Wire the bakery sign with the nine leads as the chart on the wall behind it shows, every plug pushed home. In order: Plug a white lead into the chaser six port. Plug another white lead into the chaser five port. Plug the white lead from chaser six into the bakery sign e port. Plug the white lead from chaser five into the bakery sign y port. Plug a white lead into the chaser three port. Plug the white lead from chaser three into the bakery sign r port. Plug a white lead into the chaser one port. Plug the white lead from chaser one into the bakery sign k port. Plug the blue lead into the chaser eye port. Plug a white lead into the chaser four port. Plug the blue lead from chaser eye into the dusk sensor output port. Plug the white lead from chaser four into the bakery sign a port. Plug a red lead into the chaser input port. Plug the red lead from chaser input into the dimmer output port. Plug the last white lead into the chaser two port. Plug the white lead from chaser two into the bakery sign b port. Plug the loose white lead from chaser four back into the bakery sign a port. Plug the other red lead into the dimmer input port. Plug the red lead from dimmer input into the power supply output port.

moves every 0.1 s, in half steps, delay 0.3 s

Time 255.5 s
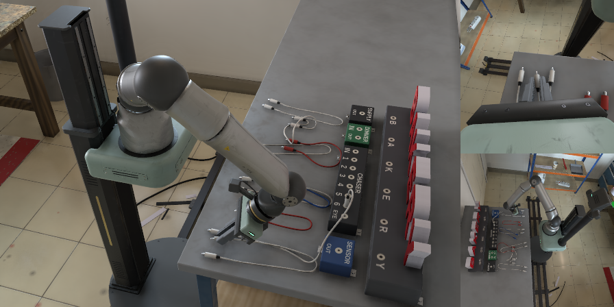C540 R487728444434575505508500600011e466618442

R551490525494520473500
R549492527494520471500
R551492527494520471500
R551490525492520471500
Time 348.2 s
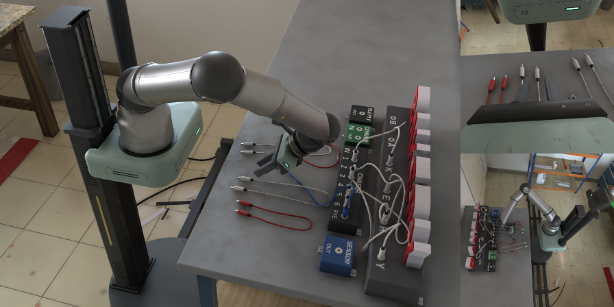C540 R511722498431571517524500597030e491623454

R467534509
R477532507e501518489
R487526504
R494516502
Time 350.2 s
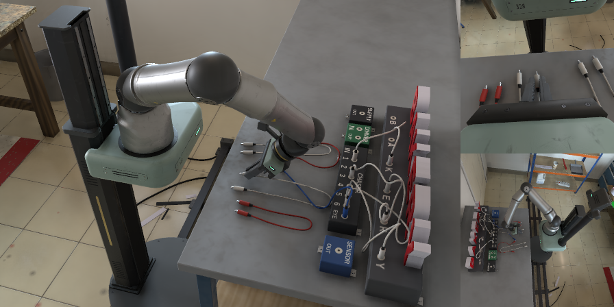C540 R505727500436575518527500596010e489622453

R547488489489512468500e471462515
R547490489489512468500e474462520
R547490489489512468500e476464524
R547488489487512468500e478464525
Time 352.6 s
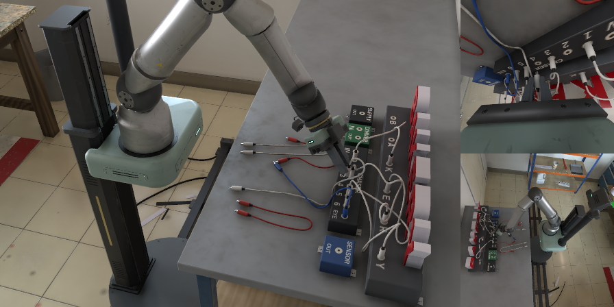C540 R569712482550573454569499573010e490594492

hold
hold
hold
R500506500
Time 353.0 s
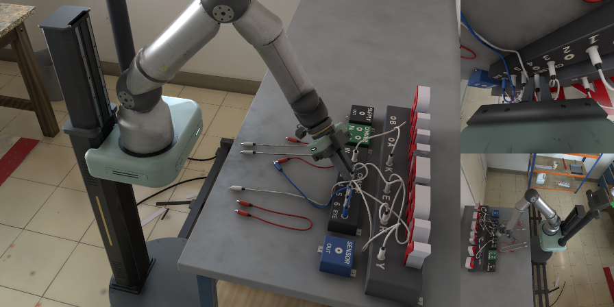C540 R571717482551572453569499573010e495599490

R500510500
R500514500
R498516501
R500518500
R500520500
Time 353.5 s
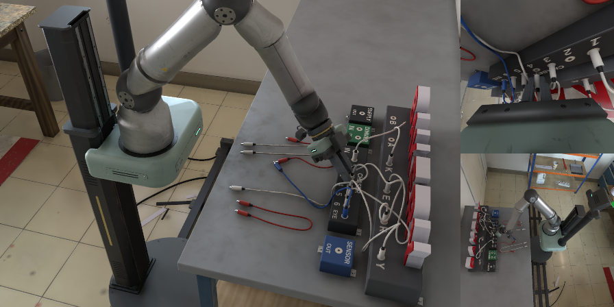C540 R571718482551572453569499573010e496599490

R500520500
R500520500
R500516500
R500514500
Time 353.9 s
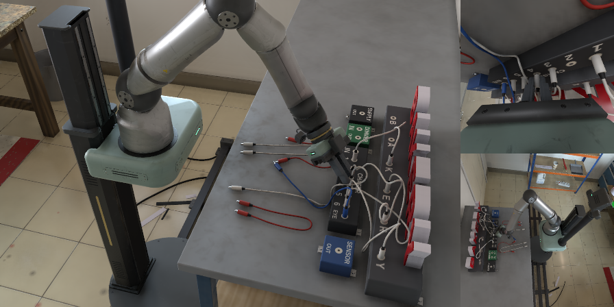C540 R570721482551571452569499573010e498601489

R500508500
R500500500
R500498500
hold
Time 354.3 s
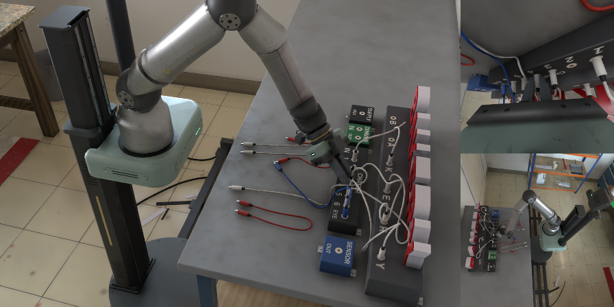C540 R570721482551571452569500573010e499602489

hold
R500498500500500500514
R500498500500500500513
hold
hold
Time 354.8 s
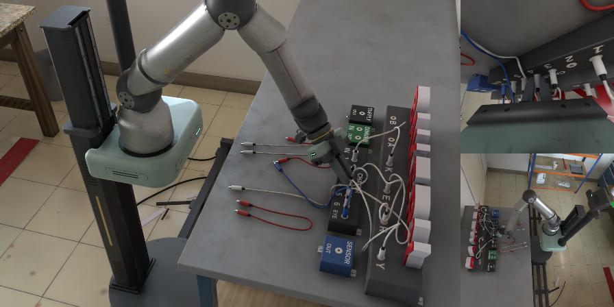C540 R570721482551572453569499573010e498602489

R495492504
R488474510501500502500
R477454521504502505500
R461440538512504511500
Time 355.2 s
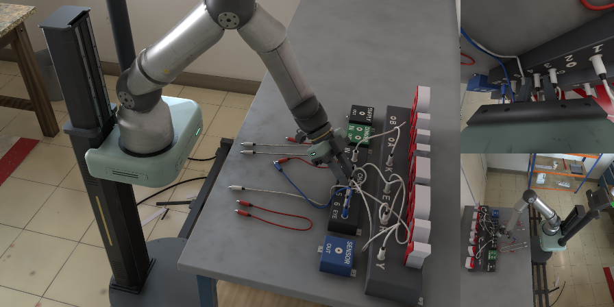C540 R570721482551572453569499573023e498601489

R453444540518504518507
R457464531523506522500
R465488523526508526500
R471502515526508526500e481500470
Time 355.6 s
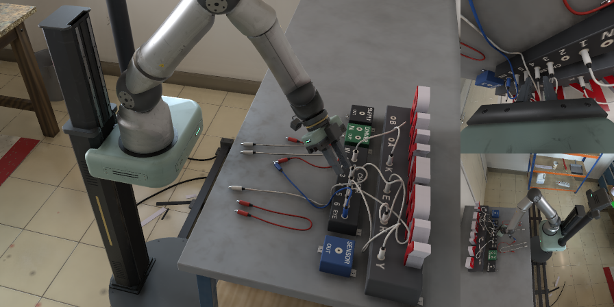C540 R565712487547576455570500572023e489593494

R474506510528508525500e489508455
R473508508528508525500e493514448
R474508512528508525500
R474508512529506523500
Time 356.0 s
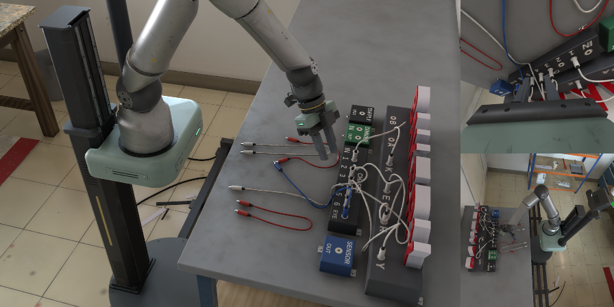C540 R557707492530590468573500568030e481588493

R474506512529506523500
R474506510528508523500
R476506511528508523500
R474504512529508523500
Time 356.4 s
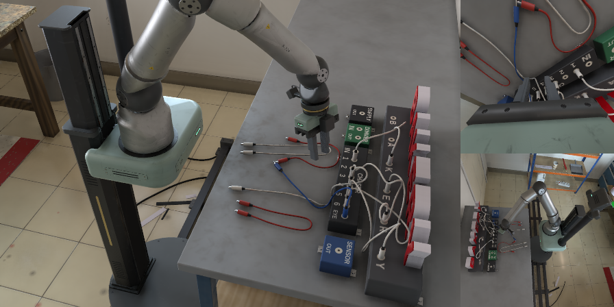C540 R552708494513598484577500564030e479591482

R474504512531508522500
R476504511531508520500e500542442
R474508512531506520500
R472512510531506520500
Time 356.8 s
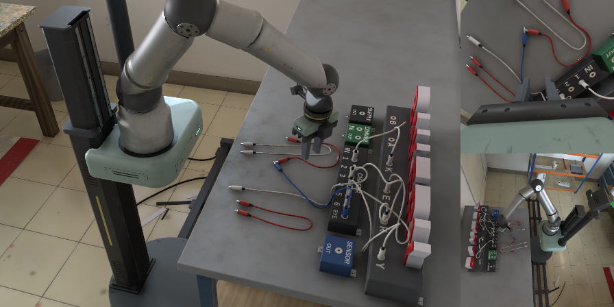C540 R545710497494599508581500559030e479597471

R474518512531508520500
R474524512531508520500
R472532512530506518500
R470538513530506518500
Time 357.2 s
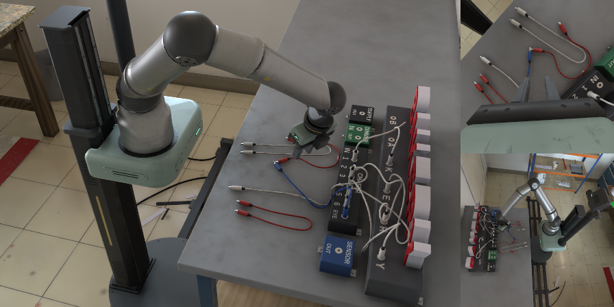C540 R540711500480593532584499554030e479607459

R474536512525506516500e502566456
R481528507520506511500
R489518505512504507500
R496510501
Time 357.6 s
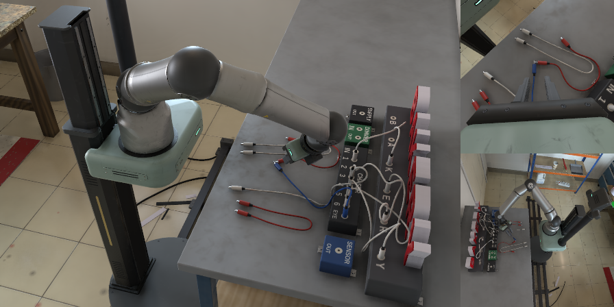C540 R533718502469579553587500550030e481620449

R498504501502500501500
hold
hold
hold
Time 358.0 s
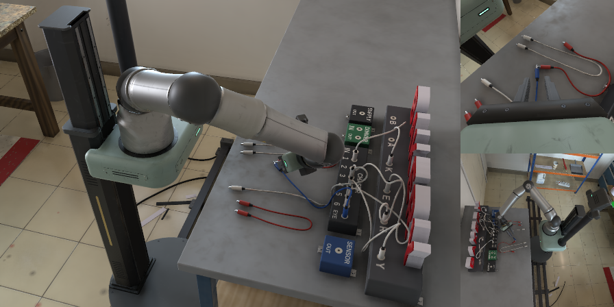C540 R531722504467571562588500547030e481628444

R493510512500502500491
R486522525
R484530530500504500500
R484532530
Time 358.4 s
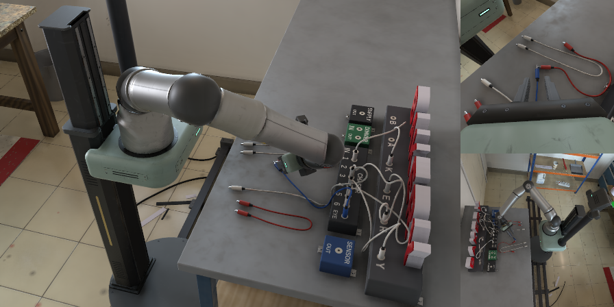C540 R531722504467571562588500547030e481628443

R488530522500504500500
R495526512
R497518505
R499508502
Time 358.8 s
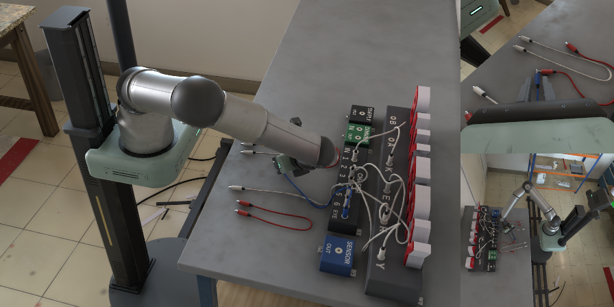C540 R527728510468570563589500545021e482630443

R500504500
R500502500500500500479
hold
hold
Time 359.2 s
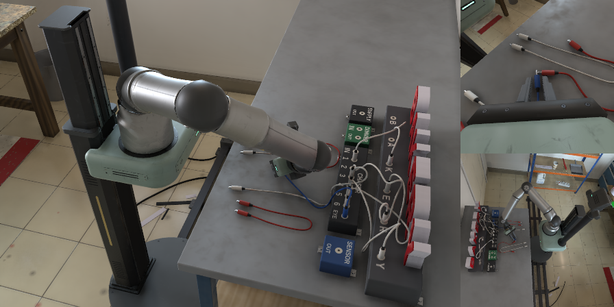C540 R526732511469570564590500544021e483632443

hold
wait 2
R502482493495496497500
R504464486488492495500e490458515
R505454476483486490500
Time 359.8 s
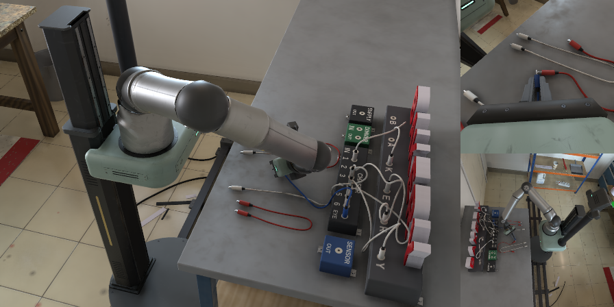C540 R526732511469570564590500544011e483632443

R507456465480482487500
R508468454477480486500
R508482448477480484500
R507490444476480482500
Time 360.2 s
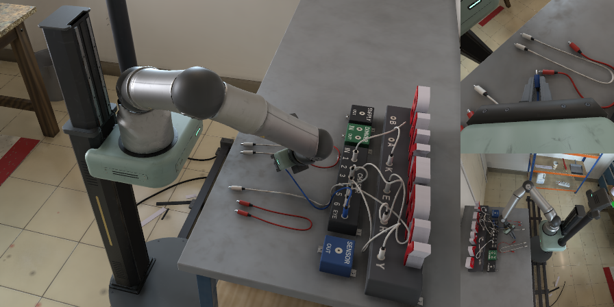C540 R527726508468577556587500549011e482624446

R507490444476478482500e482466518
R509490445478478481500e482470516
R511492445480480481500e480468518
R511490443479480479500e476466517
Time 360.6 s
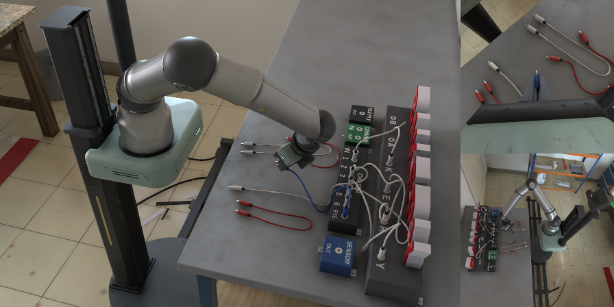C540 R529721497472589537579499562011e478613453

R511488443479480479500e471468517
R509488445481480478500
R512488447483480476500
R512488447485480475500
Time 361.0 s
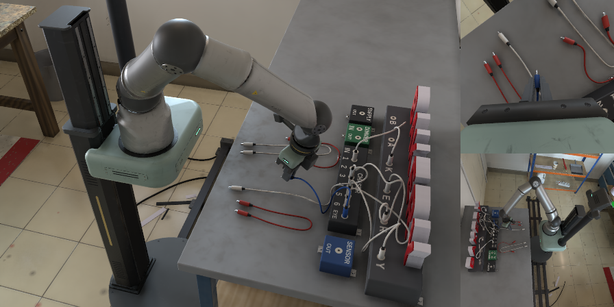C540 R531719485481597518567499574011e473606456

R512488447485480475500
R512486447485480475500
R514486446486480475500
R514486448488480472500e462488498
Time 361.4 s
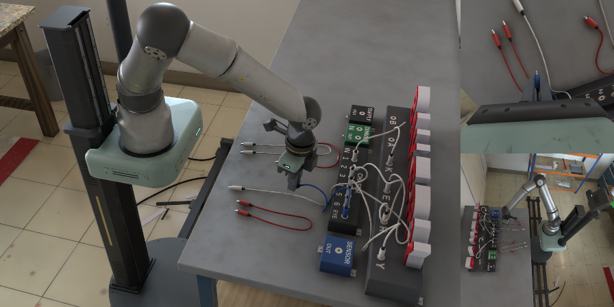C540 R533716474495600505556499583011e466600459

R514486448488480472500e461490495
R513486451488480474500e461494495
R515486450490480474500e460498493
R515484450492480471500
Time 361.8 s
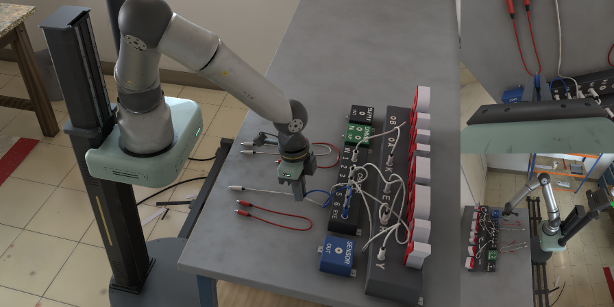C540 R537713461517598494541498591011e458596460

R517486449494478471500
R521490450494480471500
R527492449494480471500
R535496448496480472500
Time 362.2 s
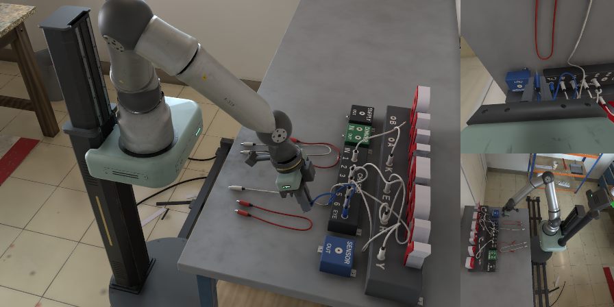C540 R540710450538592491526499597011e450595458

R541502447498480471500
R544510450499482473500
R540518459500484477500
R528526473500490485500
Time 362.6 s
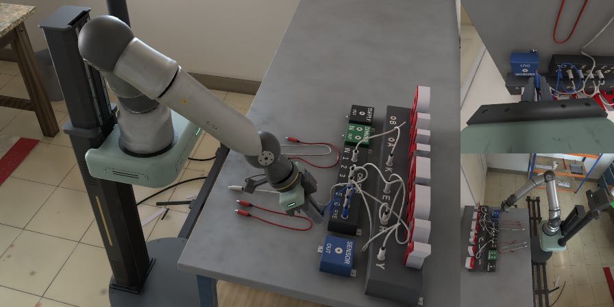C540 R546708439558581496509499600011e441604448

R515530487
R508522500499500498500
R504512499
hold
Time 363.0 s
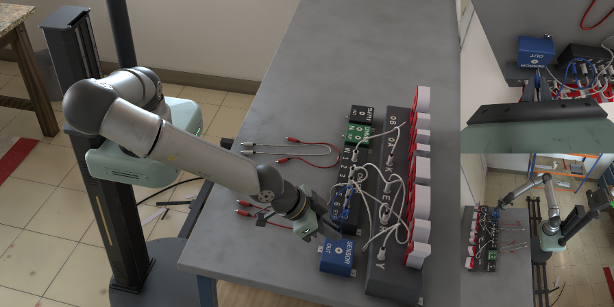C540 R554712430570571503497498600011e435625433

hold
R500500500
hold
R500502500
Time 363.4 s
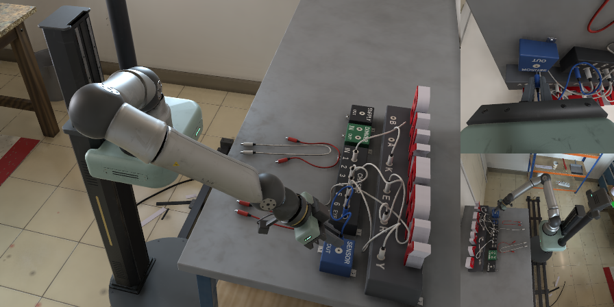C540 R555715429571570503497499600011e437625433

R500506500498500501500
R500510500
R498514501498500501500
R498514501
R500514500
R499516498
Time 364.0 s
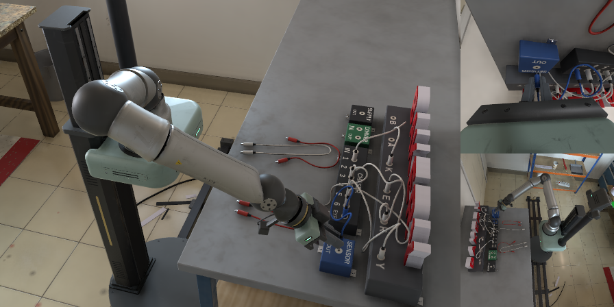C540 R555717429571571502497500600011e439624433

R500518500
R500518500
R500518500
R500520500
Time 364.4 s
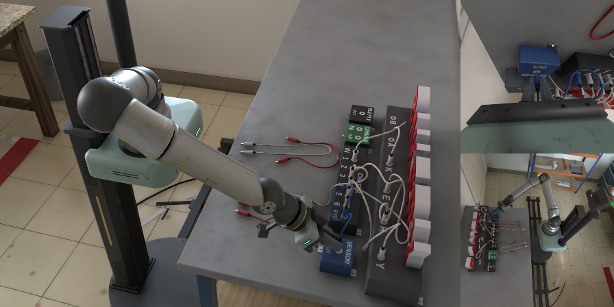C540 R555719430571570502497500600011e442623434

hold
hold
R500506500
R500498500
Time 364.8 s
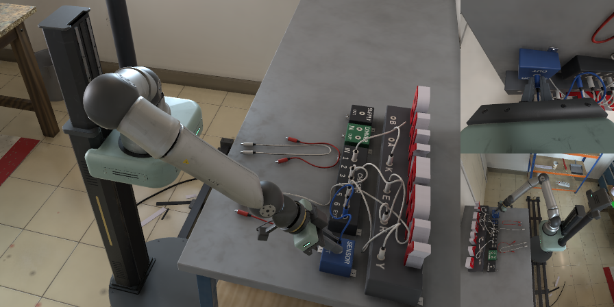C540 R555721430572570502497500600011e444622435

hold
R500496500
hold
hold
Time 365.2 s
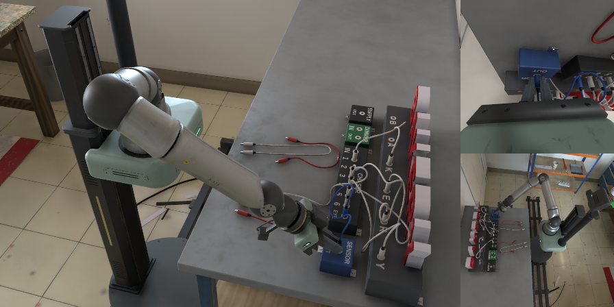C540 R555721430571570502497500600011e444622435

R500496500499500498514
R500496500499500498512
hold
R498502499
